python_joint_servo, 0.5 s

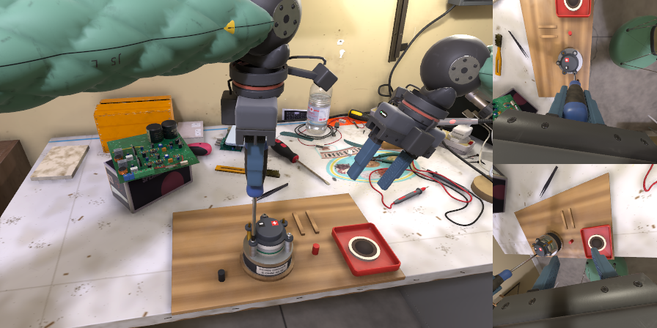R joints 121 77 -110 123 111 -72 65, 627 -362 923, 15 39 -91, -33 -84 -42, 60. L joints 110 15 -92 99 -71 90 -41, 668 -150 990, 1 0 -100, -82 57 0, 29. Torso joints 452. Camera 342 65 1261, 71 -43 -56, -52 -86 1
right.servo_j([2.110, 1.352, -1.924, 2.141, 1.936, -1.255, 1.129])
right.gripper.move(0.060)
left.servo_j([1.926, 0.262, -1.599, 1.728, -1.236, 1.577, -0.711])
left.gripper.move(0.029)
torso.move(0.452)

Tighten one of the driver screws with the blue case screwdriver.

right.servo_j([2.111, 1.352, -1.923, 2.143, 1.936, -1.256, 1.130])
left.servo_j([1.937, 0.262, -1.597, 1.723, -1.222, 1.584, -0.648])
left.gripper.move(0.000)
